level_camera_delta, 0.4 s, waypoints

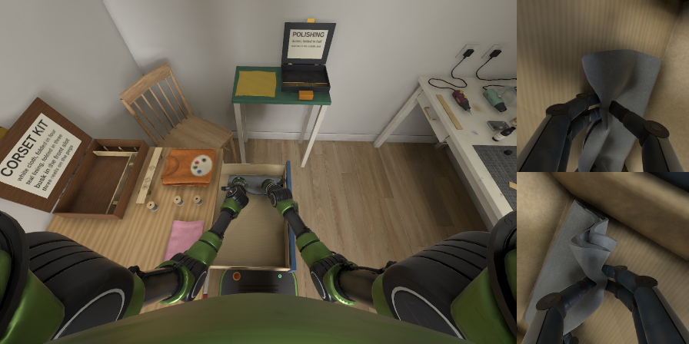R 55 960 429, 0 97 26, 56 22 -80, 2, tips 0 -14 144, 12 6 146, -12 5 147. L -90 960 439, 0 96 26, -5 -26 96, 5, tips 0 15 145, 12 -8 146, -12 -6 146. Base. Head 0 60. Camera 1647, 0 87 50, 100 0 0

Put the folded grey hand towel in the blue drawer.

R500506490498500500498t500524488i500483491m500481490 L500506490499500500495t500475487i500520490m500520489 B500500500 E501500
